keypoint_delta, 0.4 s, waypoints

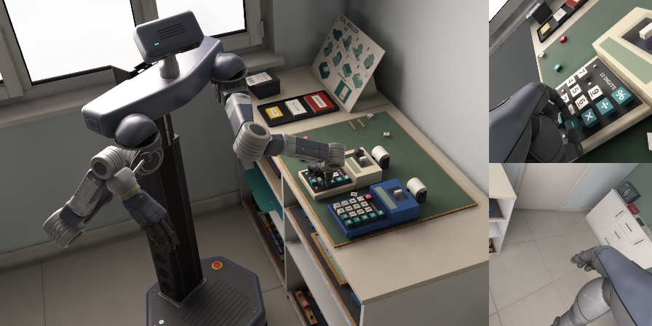R -307 1087 1088, 1 100 0, 80 -1 -59, 96, tips 15 -12 123, 21 106 124, 4 106 125, -13 107 122, -28 104 102. L 189 1348 1565, 0 100 0, 29 0 -96, 8, tips 18 -30 108, 18 -61 109, 6 -45 63, -10 -42 56, -22 -41 51. Base. Camera 1406, -4 62 78, 100 7 0

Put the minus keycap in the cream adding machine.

R500500500500500500500500500 L500507500498500508503500492t500491495i502510495m500500500r500500500l500500500 B500500500
